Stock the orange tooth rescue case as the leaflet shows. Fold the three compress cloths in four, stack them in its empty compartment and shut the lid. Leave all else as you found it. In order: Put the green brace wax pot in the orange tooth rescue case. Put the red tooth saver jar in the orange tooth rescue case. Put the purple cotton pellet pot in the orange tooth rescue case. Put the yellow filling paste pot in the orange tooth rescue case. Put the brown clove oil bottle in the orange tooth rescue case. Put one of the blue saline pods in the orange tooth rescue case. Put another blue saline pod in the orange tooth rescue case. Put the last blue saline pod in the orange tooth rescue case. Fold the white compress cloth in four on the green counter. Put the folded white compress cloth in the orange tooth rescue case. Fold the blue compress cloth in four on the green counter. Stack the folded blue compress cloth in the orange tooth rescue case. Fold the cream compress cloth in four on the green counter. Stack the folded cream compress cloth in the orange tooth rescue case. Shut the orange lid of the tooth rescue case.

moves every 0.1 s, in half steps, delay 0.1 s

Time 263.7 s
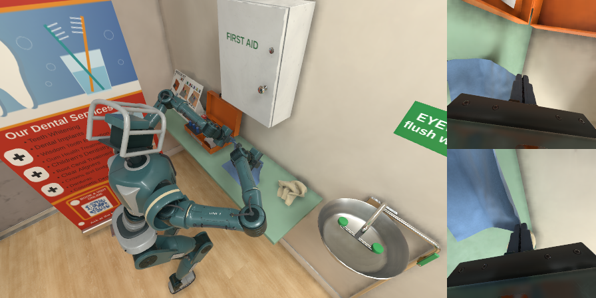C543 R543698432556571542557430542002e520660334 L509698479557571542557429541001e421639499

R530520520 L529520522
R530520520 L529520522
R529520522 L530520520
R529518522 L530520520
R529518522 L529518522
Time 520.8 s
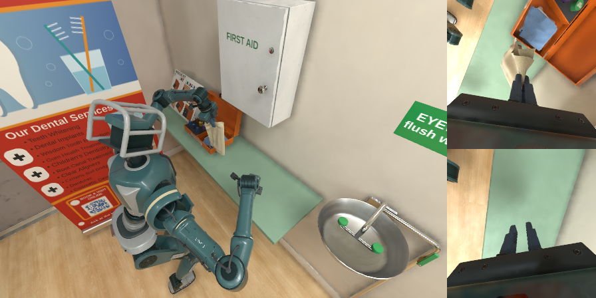C543 R529704394519588544536452580019e501669298 L481669481525595519552470580003e407643509

L471498540508520503500e458506520
L471498540506520502500e456506519
L472498542506518502500
L472502542505516503500
L473504540505514503500
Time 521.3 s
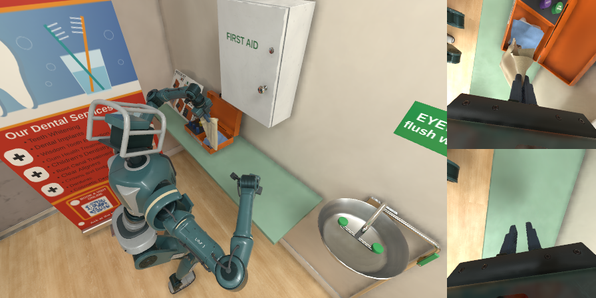C543 R529704394519588544536452580019e501669298 L474669491527594520564467569003e398645513

L473506540503512502500
L473508540503510502500
L475510541503510502500
L478512536503510502500
L482510531503510502500
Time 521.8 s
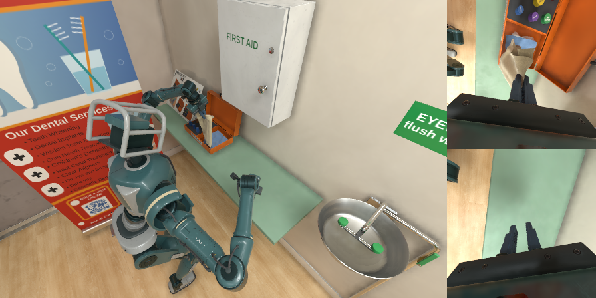C543 R529704394519588544536452580019e501669298 L466671502527594520573466559003e387650518

L486508522
L490504515502504501500
hold
hold
hold
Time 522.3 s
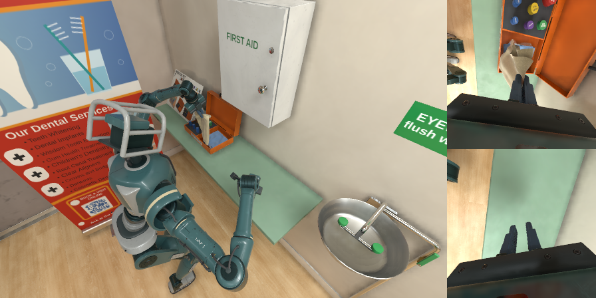C543 R529704394519588544536452580019e501669298 L463673507527594521576466555003e384652518

hold
hold
hold
hold
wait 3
L500502500500496500500
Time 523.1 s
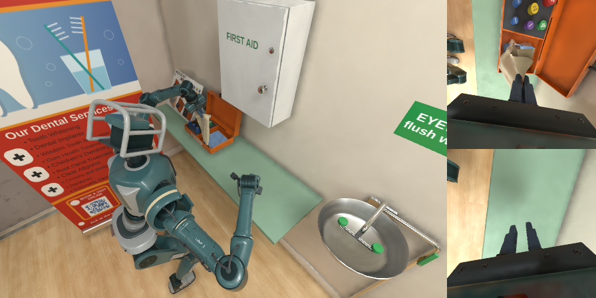C543 R529704394519588544536452580019e501669298 L464673507527594521576466555003e385652518

L503506499501492498500
L507512497502488497500
L507518497502482497500
L508524498502480497500e503498499
L509526501503482495500
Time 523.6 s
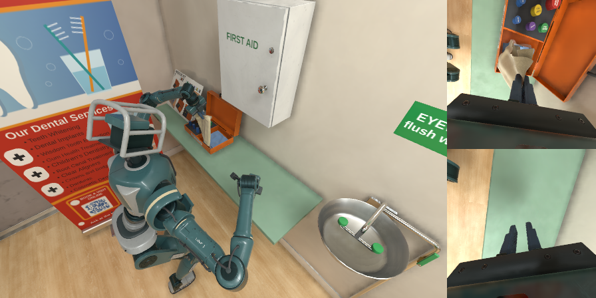C543 R529704394519588544536452580019e501669298 L465676506526593526568463564003e386652518

L511526505503488495500
L513528506503496495500
L513530509504500493500
L513528509506502494500
L515524510506504494500
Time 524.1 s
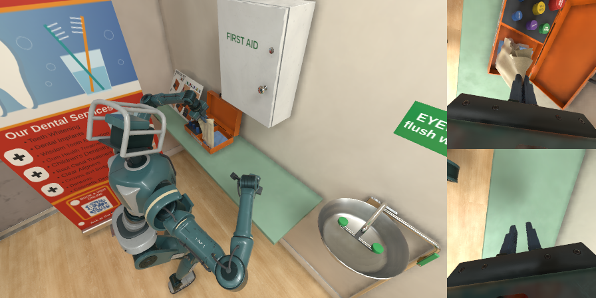C543 R529704394519588544536452580019e501669298 L468684508530590531563457565003e386655519

L518524512506504494500
L519522515506504494500
L519522515506506494500
L519522515504506493500
L520522513504506493500
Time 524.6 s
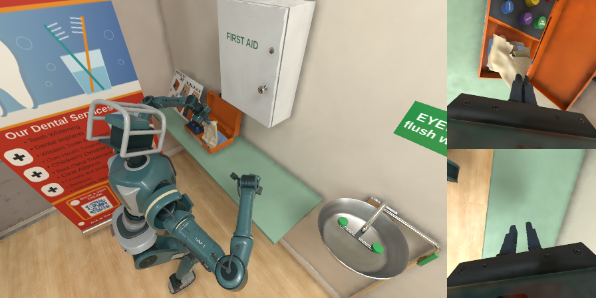C543 R529704394519588544536452580019e501669298 L473689511535587534563451560003e386657520

L520520513506506494500
L520520513506504494500
L519522515504504493500
L521522516504504493500
L521520516504504493500
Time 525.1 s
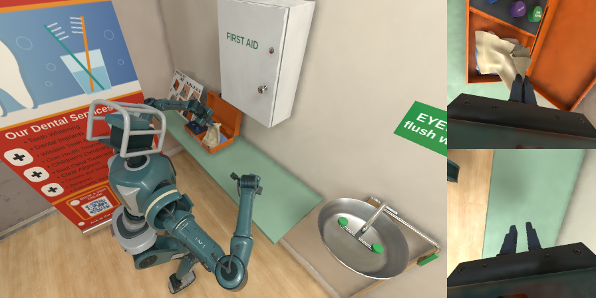C543 R529704394519588544536452580019e501669298 L478696516542583536563445555003e386662520

L521520516504504493500
L519520515504504493500
L519520515506504494500
L521518516505504496500
L523518516503504495500e504506501
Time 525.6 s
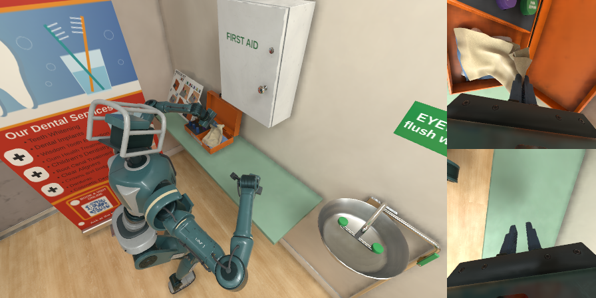C543 R529704394519588544536452580019e501669298 L483700519547580538562440550003e386665521

L523518516504504493500e504506501
L522516514504504493500e504508501
L521518516503502495500e507510500
L522516517503502495500e511506498
L521514516e508504498
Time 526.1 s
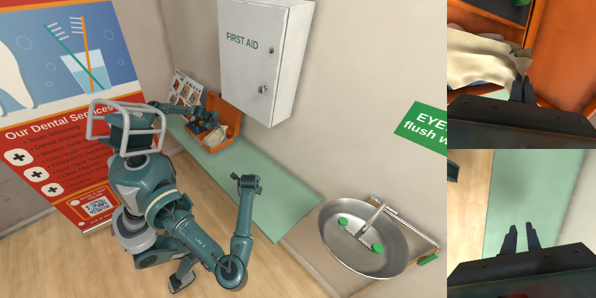C543 R529705394519588544536453580019e501669298 L490706524552576539560435546003e389667521

L517508514502502497500e507510500
L513506509502502497500e504508501
L508506506
hold
hold
